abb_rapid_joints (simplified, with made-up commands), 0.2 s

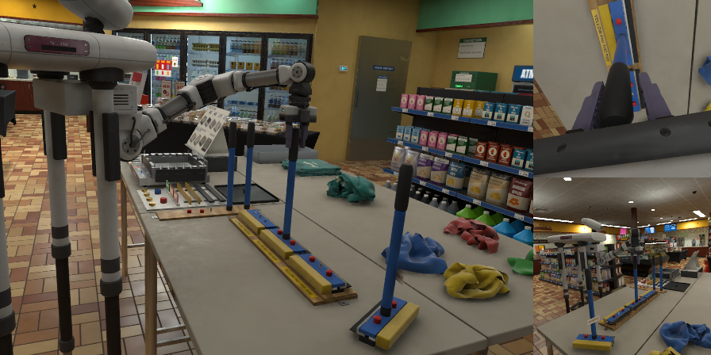R joints -6 116 83 81 64 101 -147, 658 -341 370, -2 0 -100, 92 -39 -2, 40. Torso joints 675. Base. Camera -419 -1160 583, 73 64 -24, 66 -74 6
MoveAbsJ [-5.8,115.8,83.0,81.2,64.3,100.5,-146.6], v10, fine, tool0;
g_MoveTo 40.4;
Set_torso [674.9];
Set_base [0.0,0.0,0.0];

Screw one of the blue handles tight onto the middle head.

MoveAbsJ [-6.0,115.8,83.0,81.3,64.3,100.4,-146.7], v10, fine, tool0;
g_MoveTo 33.5;
Set_base [-0.2,-0.1,0.0];
